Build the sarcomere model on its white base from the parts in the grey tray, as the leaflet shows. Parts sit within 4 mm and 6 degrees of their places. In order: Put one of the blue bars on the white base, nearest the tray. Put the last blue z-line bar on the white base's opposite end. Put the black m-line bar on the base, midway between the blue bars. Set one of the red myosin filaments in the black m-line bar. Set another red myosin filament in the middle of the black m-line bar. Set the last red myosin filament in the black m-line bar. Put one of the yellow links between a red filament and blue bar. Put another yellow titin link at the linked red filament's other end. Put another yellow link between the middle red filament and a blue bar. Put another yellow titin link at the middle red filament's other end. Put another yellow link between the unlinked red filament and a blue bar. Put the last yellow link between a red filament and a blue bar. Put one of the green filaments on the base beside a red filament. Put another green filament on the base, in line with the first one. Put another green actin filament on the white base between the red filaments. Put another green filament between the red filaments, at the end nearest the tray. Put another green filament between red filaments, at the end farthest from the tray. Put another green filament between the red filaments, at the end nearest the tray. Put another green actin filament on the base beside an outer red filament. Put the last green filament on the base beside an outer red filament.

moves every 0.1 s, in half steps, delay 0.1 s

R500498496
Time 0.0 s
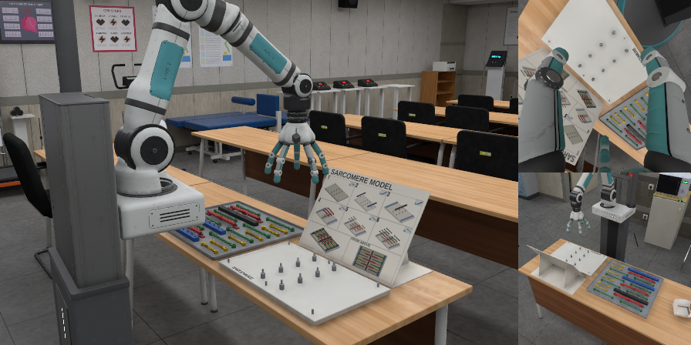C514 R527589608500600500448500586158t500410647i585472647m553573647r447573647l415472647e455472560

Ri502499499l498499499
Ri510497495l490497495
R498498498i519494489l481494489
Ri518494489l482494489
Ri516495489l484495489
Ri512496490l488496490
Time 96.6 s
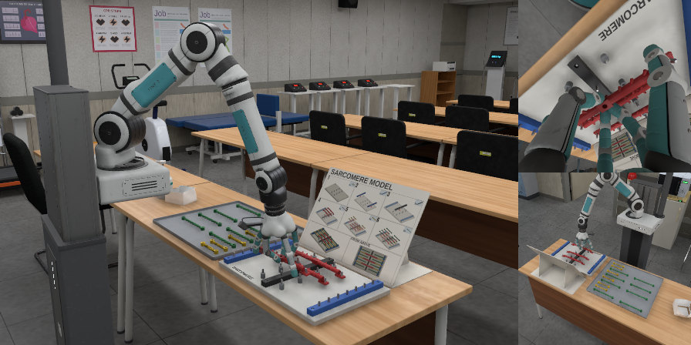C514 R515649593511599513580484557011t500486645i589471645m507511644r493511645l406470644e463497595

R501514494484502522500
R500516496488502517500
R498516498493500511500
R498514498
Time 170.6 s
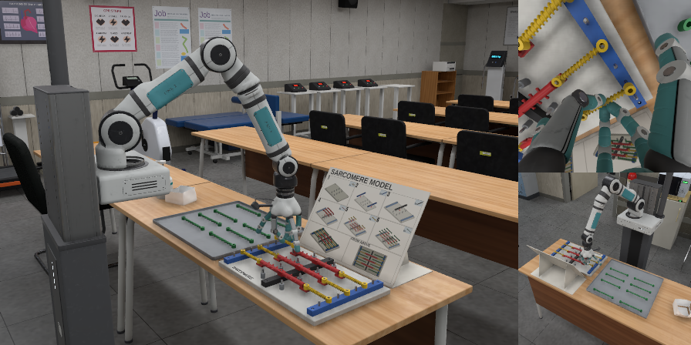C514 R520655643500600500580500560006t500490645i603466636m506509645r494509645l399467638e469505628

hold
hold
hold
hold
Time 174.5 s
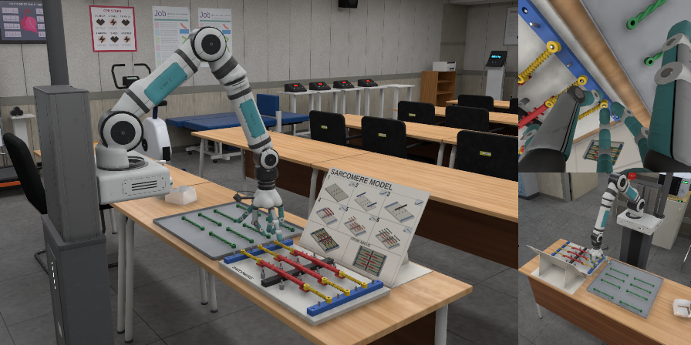C514 R503650653501600500580499560019t500482647i612464630m510515646r490514647l388463629e460497635

R407498557500502502500
R407500557
R409506557
R417516552502500502500
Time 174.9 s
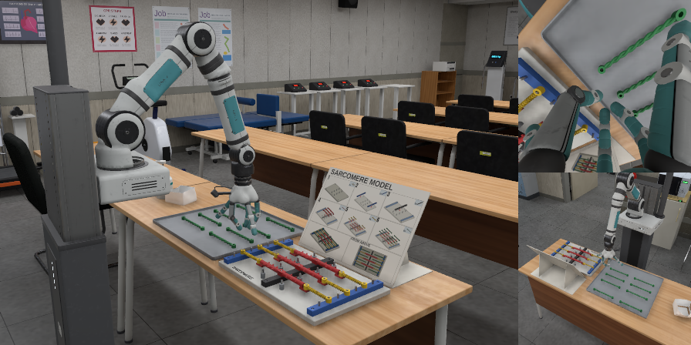C514 R483650666501600499580500560019t500482647i612464630m510515646r490514647l388463629e451493645

R430530543502502502500
R449540531
R471542517
R488532505
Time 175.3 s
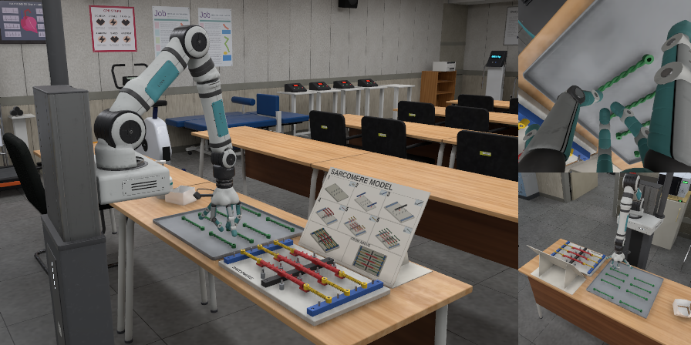C514 R468656676500600499581500559019t500482647i612464630m510515646r490514647l388463629e446496655

R496514500
hold
R500498498
hold
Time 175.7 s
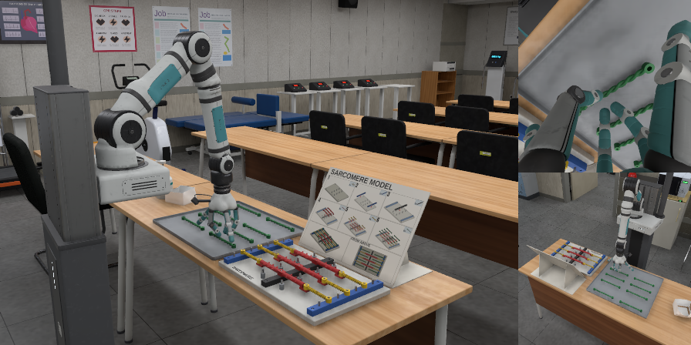C514 R466661677500600500581500559019t500482647i612464630m510515646r490514647l388463629e447500658

hold
hold
hold
R500498496
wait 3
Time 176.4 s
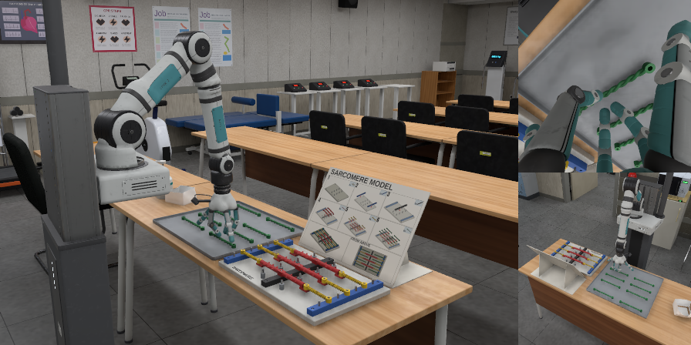C514 R466661676500600500581500559019t500482647i612464630m510515646r490514647l388463629e448500657

R500512498
R502526498
R502526498
R500518498
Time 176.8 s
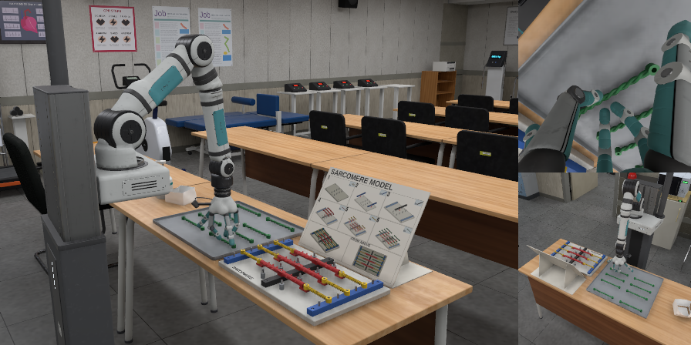C514 R467664676500600500581500559019t500482647i612464630m510515646r490514647l388463629e449502659

R500510498
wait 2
Rr499500500
Rt500502500m500499500r501498500
Rt500505500m498497500r503496500
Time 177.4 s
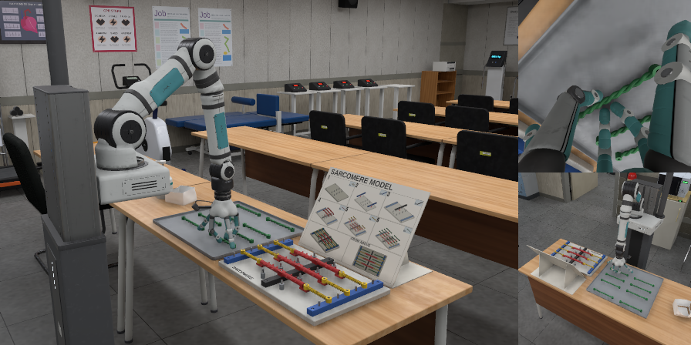C514 R467666676500600500581500559019t500482647i612464630m510515646r490514647l388463629e450504660

Rr503496500
Rt500505500m497497500r503496500
Rt500504500m497496500r503496500
Rt500500499r500499500
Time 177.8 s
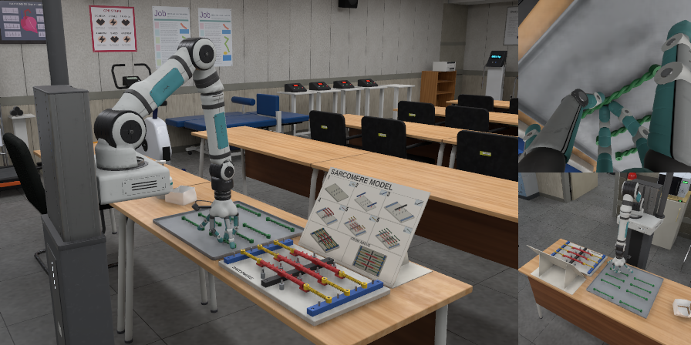C514 R467666676500600500581500559011t500487647i612464630m508512646r492511647l388463629e450504660

Rt500507496m497496497r504494496
Rt500518488i498500502m492488491r510486489l505502504
Rt500526481i494502505m488483485r514481483l506502505
Rt500524483i492502507r513482485l506502505
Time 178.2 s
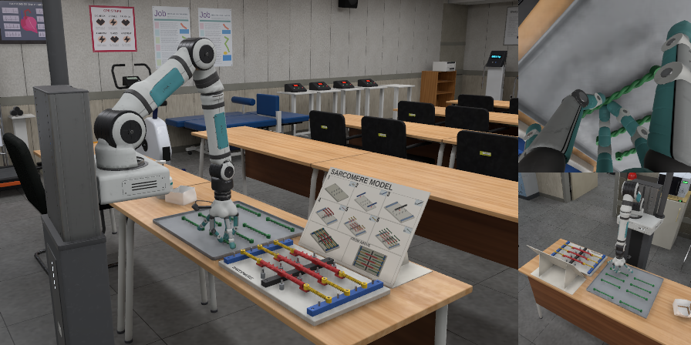C514 R467666676500600500581500559007t500488646i611464631m507510646r493509646l390464631e450504660

R500496498t500524483r513481485l506502505
R500484498t500526481i494502505m488482485r514479483l506502505
R500468496t500527480i495502504m488481484r514479482l506502504
R503448490l506502504
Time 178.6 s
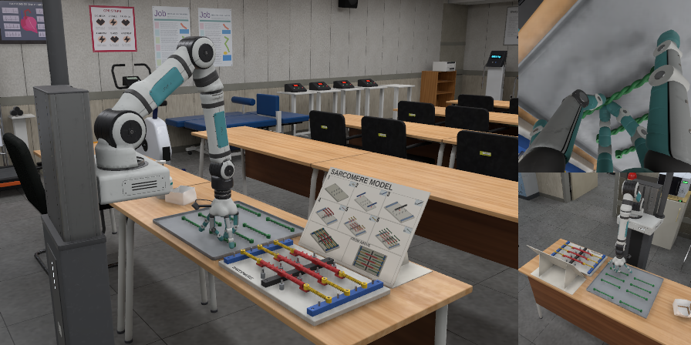C514 R467664676500600500581500559006t500489645i603466637m506509645r494509646l397466637e450503660

R510434477t500526480i497501502l506502504
R523436450l507502504
R537450422l507502504
R547472405i498500501l507502504
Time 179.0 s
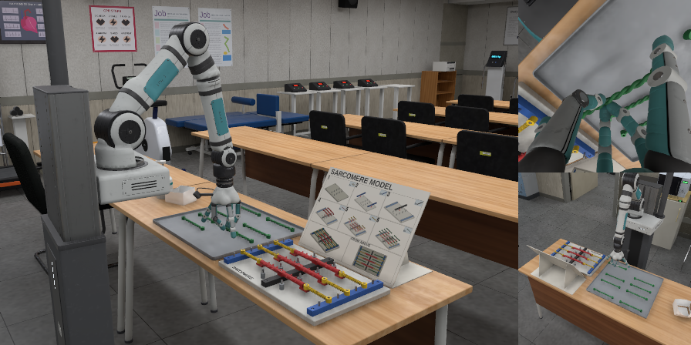C514 R470652669500600500581500559006t500489645i600468640m506509645r494509646l404469642e446493651

R551488399
R551496399i497501501r513478482l504501502
R551500399
R550500397i497501502
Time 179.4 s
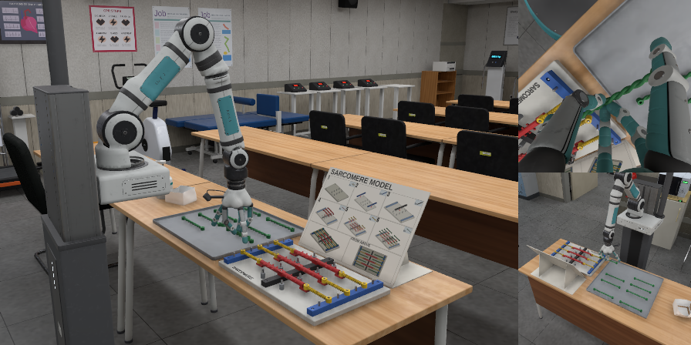C514 R481650648500600501581500559006t500489645i597468642m506509645r494509646l410471645e452490636

R550500397i495502503
R550500397
R550500397i498501501
R550500397i499500500
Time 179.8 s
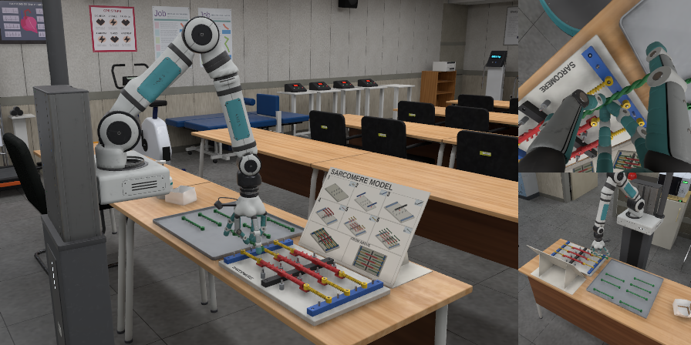C514 R493650627500600501581500559006t500489645i592470644m506509645r494509646l411471645e458491622

R551500399i499500500
R551500399
R551498399i497501501
R549500399
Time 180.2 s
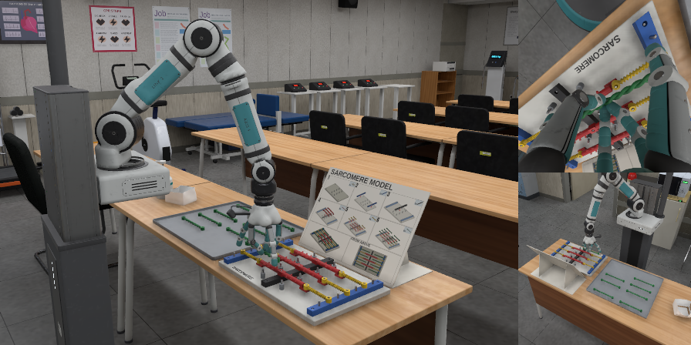C514 R504650605500600501581500559006t500489645i591470644m506509645r494509646l411471645e462494608

R549500399
R551498399
R551498401
R549500401
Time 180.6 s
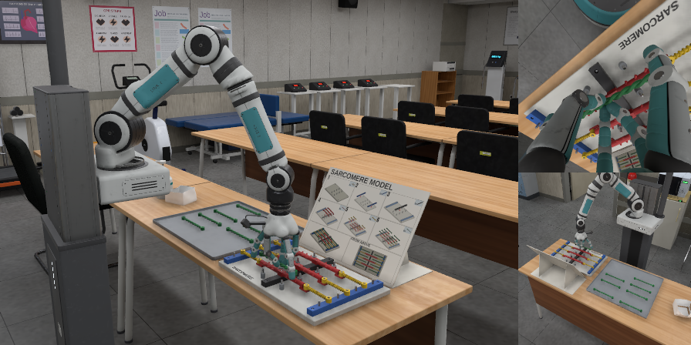C514 R515650584500600501581500559006t500489645i589471645m506509645r494509646l411471645e465498596

R547502403
R542506414
R533512429r512477482
R521518450
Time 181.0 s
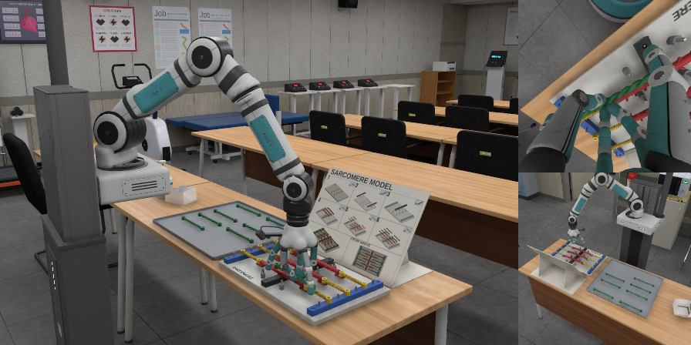C514 R525651565500600501581500559006t500489645i589471645m506509645r494509646l411471645e468506586

R513520471
R505512487
R500502498
hold
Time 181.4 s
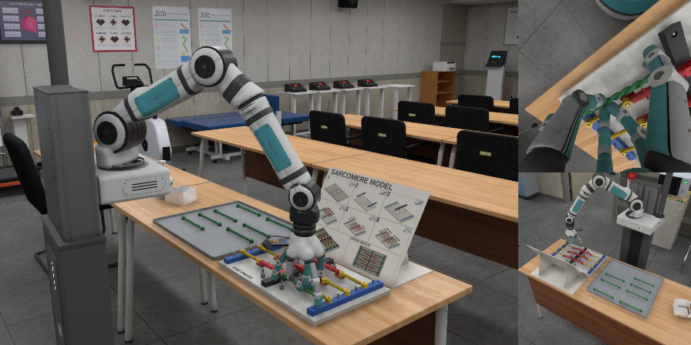C514 R528655559500600500581500559006t500489645i589471645m506509645r494509646l411471645e470511581

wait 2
Rm489481485
R496498502
R496496504
hold
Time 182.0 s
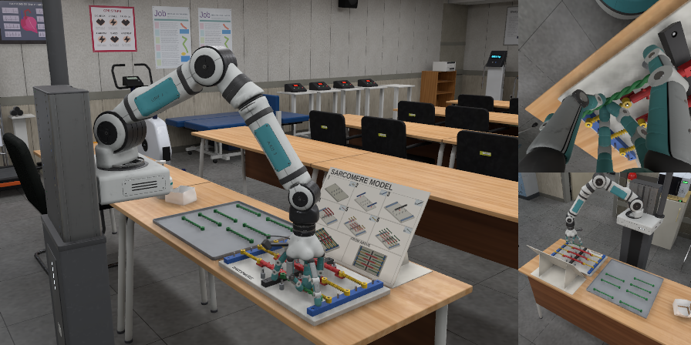C514 R528655559500600500581500559006t500489645i589471645m506509645r494509646l411471645e470511582

hold
hold
Ri515495491m490480485l487496492
Ri516495490l485495491
Ri516495490l485495490
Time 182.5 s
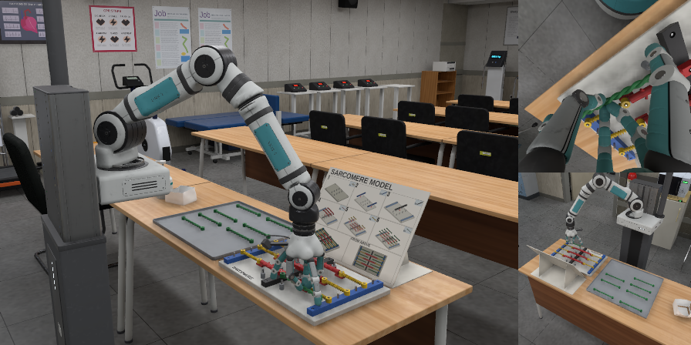C514 R528655559500600500581500559006t500489645i595469642m506509645r494509646l406469642e470511582

Ri513496489l487496490
Rl490497492
Rm489481485
Rl497499497
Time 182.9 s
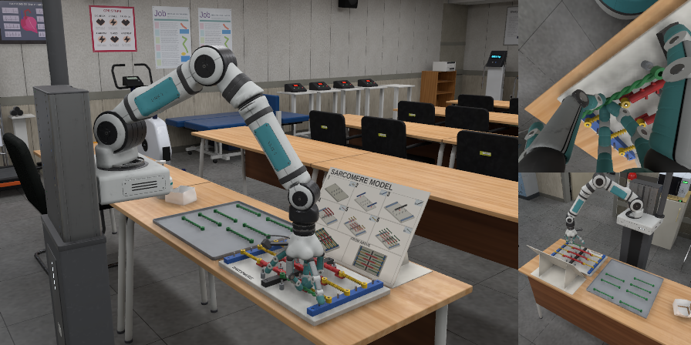C514 R528655559500600500581500559006t500489645i609464631m506509645r494509646l390464631e470511582

hold
hold
R496502500500498498500
R496506500498496498500
R496510500
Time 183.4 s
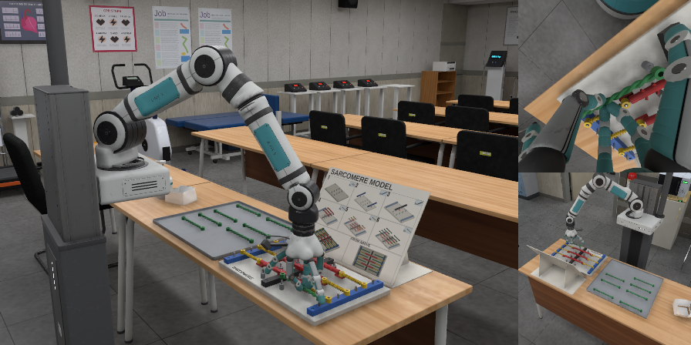C514 R528655559501600500580500560006t500489645i609465631m506509645r494509646l389464629e470511582

R496512500
R498516500
R498516500
R498510500
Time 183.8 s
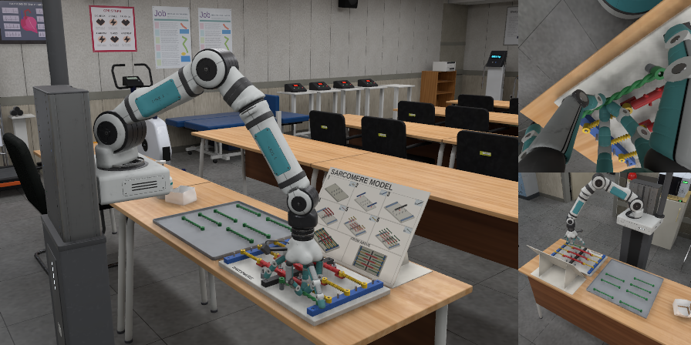C514 R528659559501600499580500560006t500489645i609465631m506509645r494509646l388464629e471513581

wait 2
Rt500520486i502499499m492485489r509482487
Rt500507496i501500500m497495497r503494496
Rt500499500i499500500m500501500r500501500
hold
Rm500501500r500501500
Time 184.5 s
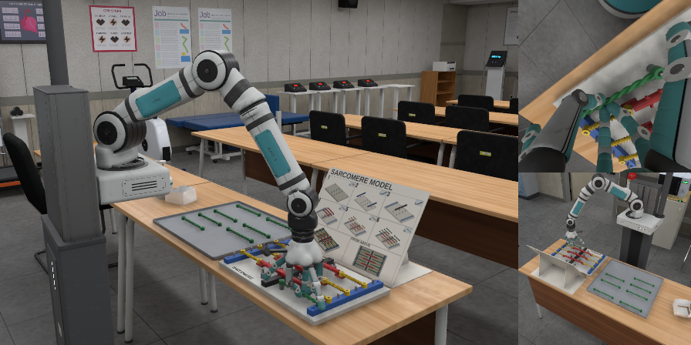C514 R528659559501600499580500560008t500488646i610464631m507510645r493510646l388464629e472514581

Rt500500499m501500499r499500499
Rt500498499m502502499r498502499
Rt500497499
hold
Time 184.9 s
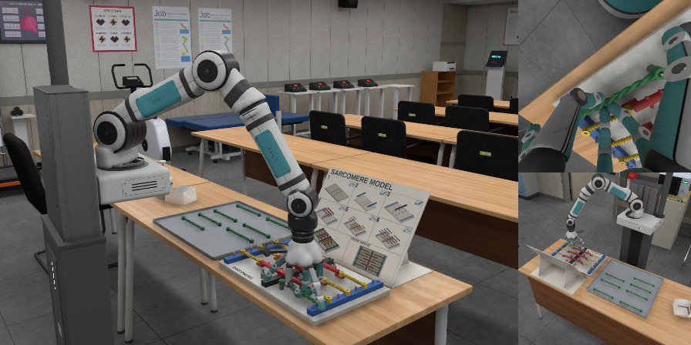C514 R528660559501600499580500560011t500486645i607465632m507512645r492511646l388464629e472514581

Rt500499501i503499498m501501501r499502501
Rt500499501i504499498r499501501l499500500
Rt500499501i502500500m501501502r499501501
Ri503499499
Rt500499501i502499499
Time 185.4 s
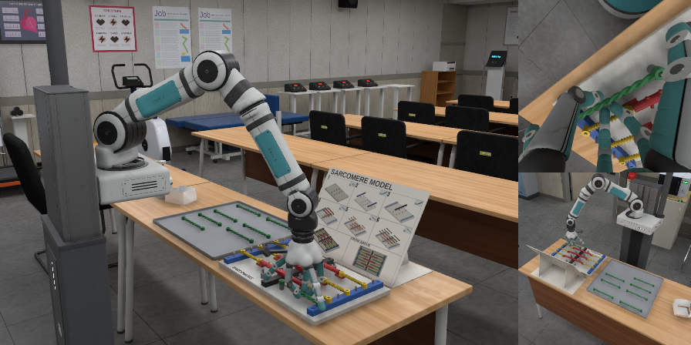C514 R528660559501600499580500560017t500484646i610464631m509514646r490514646l387463629e472514581

Rm501500500
R498496500
R498482502
R495466507
R482458526i501500499
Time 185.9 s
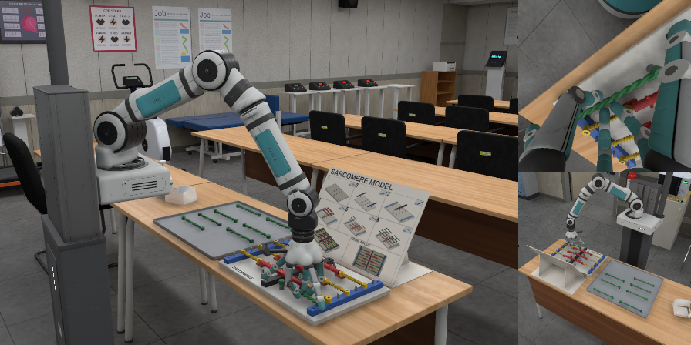C514 R528658559501600499580500560018t500483647i612463630m510514646r490514646l387464629e472513581

R469460549r499501500
R457470574
R448484589
R443494596
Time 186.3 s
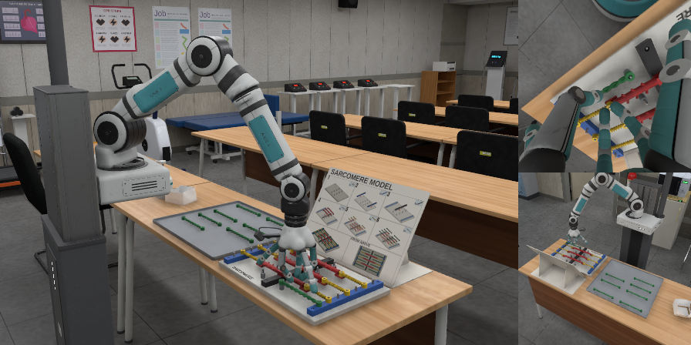C514 R522651569501600499580500560019t500483647i613463629m510514646r490514646l387464629e467504587

R443498596
R445498596
R445498596
R443498596
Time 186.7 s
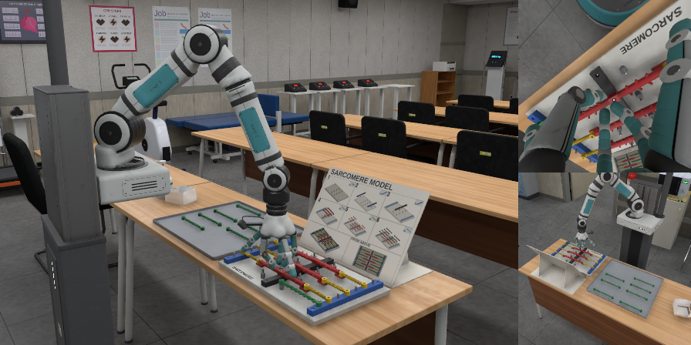C514 R510650589501600499580500560019t500483647i613463629m510514646r489515646l387464629e464497598

R443498594
R445498594
R445498594
R445498594
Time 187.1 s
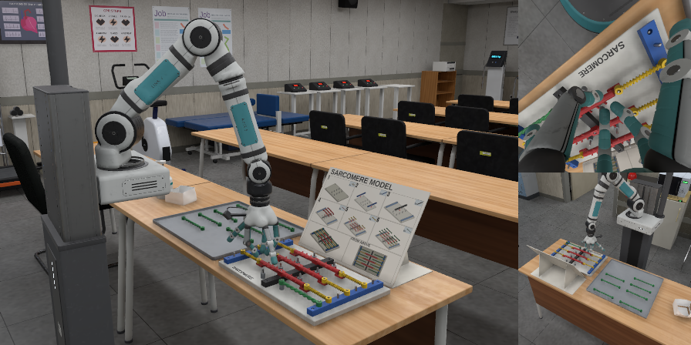C514 R498650609501600499580500560019t500483647i613463629m510514646r489515646l387464629e461493610

R445498594
R445498596
R445498596
R445500594
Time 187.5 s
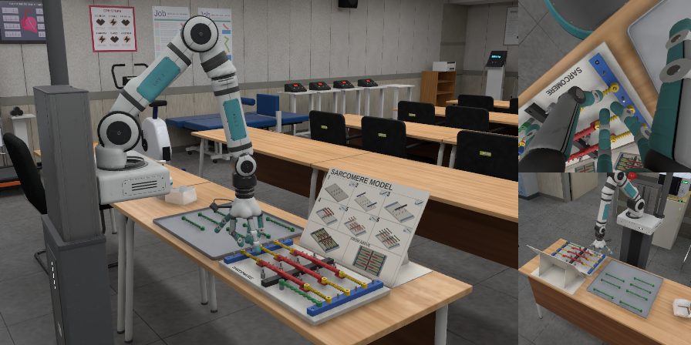C514 R487650630501600498580500560019t500483647i613463629m510514646r489515646l387464629e457490623

R445500594502502502500
R445498594
R445498594
R445500594
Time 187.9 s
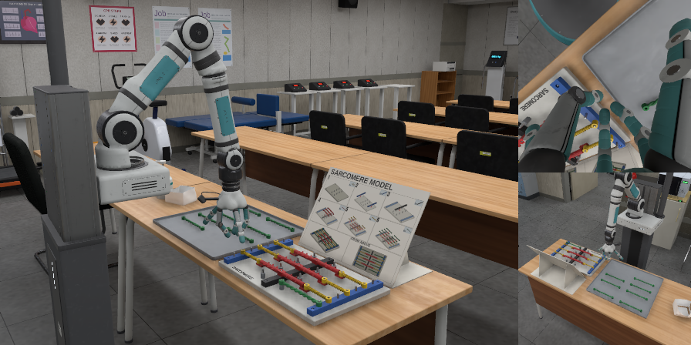C514 R475650650501600499580500559019t500483647i613463629m510514646r489515646l387464629e450489637

R447500595
R447498595
R447498593
R447498593
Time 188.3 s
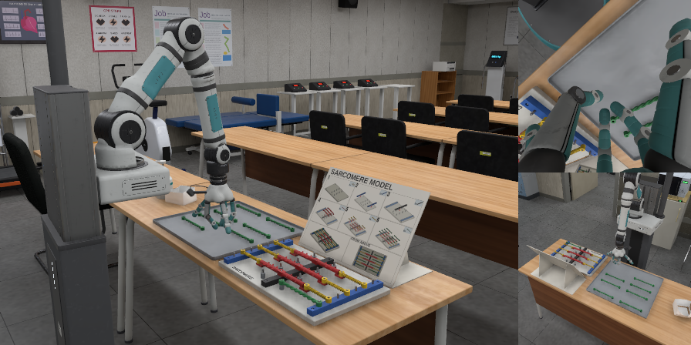C514 R463650670501600499580500559019t500483647i613463629m510514646r489515646l387464629e441490650

R447500595
R447498595
R447498593
R447498593
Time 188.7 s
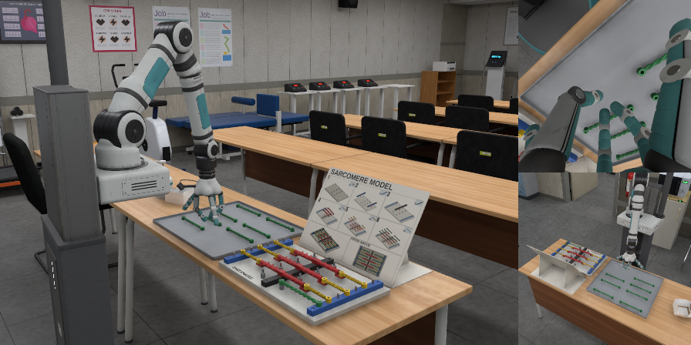C514 R451650691501600499580500559019t500483647i613463629m510514646r489515646l387464629e432492661

R447500593
R447502593
R446508592
R453522579
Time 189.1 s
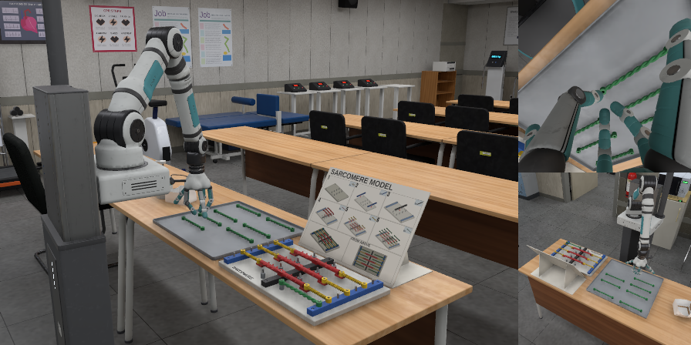C514 R439651711501600499580500560019t500483647i613463629m510514646r489515646l387464629e423496670

R464534562
R478542538504500502500
R490540517
R496524502502500500500
